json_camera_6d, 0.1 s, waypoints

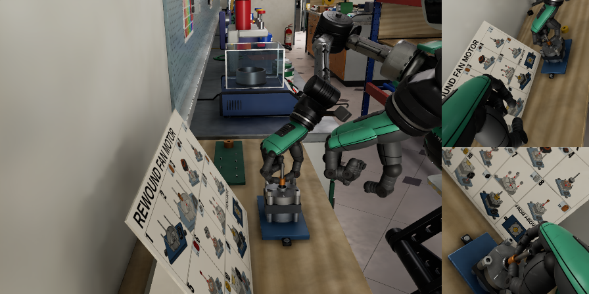R 133 81 860, 2 95 31, -93 13 -33, 4, tips 18 33 106, 18 59 108, 7 45 63, -10 42 56, -22 42 51. L 189 62 540, 2 92 40, 69 28 -67, 8, tips 18 -30 106, 18 -64 108, 6 -43 74, -10 -40 66, -21 -39 59. Base. Camera 1363, -3 -92 -39
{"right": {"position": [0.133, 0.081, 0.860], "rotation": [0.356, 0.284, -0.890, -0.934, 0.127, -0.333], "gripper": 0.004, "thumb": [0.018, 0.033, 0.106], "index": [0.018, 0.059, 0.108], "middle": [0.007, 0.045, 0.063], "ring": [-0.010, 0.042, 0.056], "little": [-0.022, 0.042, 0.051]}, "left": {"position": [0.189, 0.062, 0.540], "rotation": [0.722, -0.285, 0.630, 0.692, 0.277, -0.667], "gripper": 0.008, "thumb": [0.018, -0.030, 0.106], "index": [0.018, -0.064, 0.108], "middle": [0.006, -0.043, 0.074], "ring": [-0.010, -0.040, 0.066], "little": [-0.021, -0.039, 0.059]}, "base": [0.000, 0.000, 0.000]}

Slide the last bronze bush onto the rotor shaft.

{"right": {"position": [0.133, 0.088, 0.863], "rotation": [0.356, 0.283, -0.891, -0.934, 0.125, -0.334], "gripper": 0.000, "thumb": [0.018, 0.036, 0.104], "index": [0.019, 0.053, 0.105], "middle": [0.007, 0.045, 0.063], "ring": [-0.010, 0.042, 0.057], "little": [-0.021, 0.040, 0.052]}, "left": {"position": [0.190, 0.062, 0.541], "rotation": [0.722, -0.285, 0.630, 0.692, 0.277, -0.667], "gripper": 0.009, "thumb": [0.018, -0.031, 0.106], "index": [0.017, -0.064, 0.108], "middle": [0.006, -0.043, 0.074], "ring": [-0.010, -0.040, 0.066], "little": [-0.021, -0.039, 0.059]}, "base": [0.000, 0.000, 0.001]}
